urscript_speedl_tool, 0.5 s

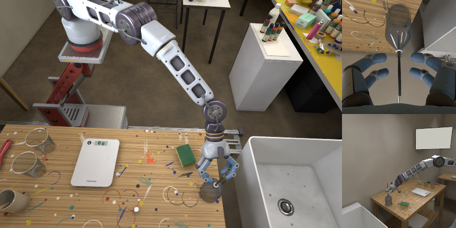R 198 670 197, 13 72 -68, 98 1 20, 46, tips 18 -31 131, 18 31 131, -18 31 131, -18 -31 131. Camera 832, 4 82 58, 100 -5 0

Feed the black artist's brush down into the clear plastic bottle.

speedl(in_tool([0.031, -0.001, -0.069, 0.00, 0.00, 0.00]), a=5)
rq_move(161)
set_thumb([0.000, 0.000, 0.000])
set_index([0.000, 0.000, 0.000])
set_middle([0.000, 0.000, 0.000])
set_ring([0.000, 0.000, 0.000])
